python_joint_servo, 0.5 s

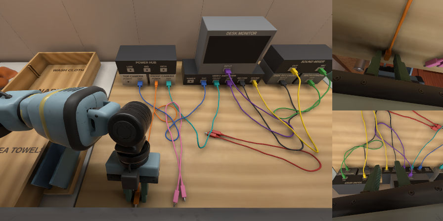R joints 152 75 -95 113 101 -96 24, 463 -388 234, 24 6 -97, -26 97 0, 32. L joints 109 27 -92 126 106 -88 -84, 254 74 17, -50 3 -87, -5 -100 -1, 28. Torso joints 340. Base. Head 0 53. Camera 210 0 433, 60 0 -80, 0 -100 0
right.servo_j([2.655, 1.313, -1.665, 1.977, 1.760, -1.670, 0.419])
right.gripper.move(0.032)
left.servo_j([1.895, 0.468, -1.603, 2.194, 1.850, -1.534, -1.474])
left.gripper.move(0.028)
torso.move(0.340)
base.move(0.000, 0.000, 0.000)
head.move(0.001, 0.924)

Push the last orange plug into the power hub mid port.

left.servo_j([1.905, 0.467, -1.592, 2.197, 1.866, -1.541, -1.468])
left.gripper.move(0.000)
head.move(0.001, 0.922)
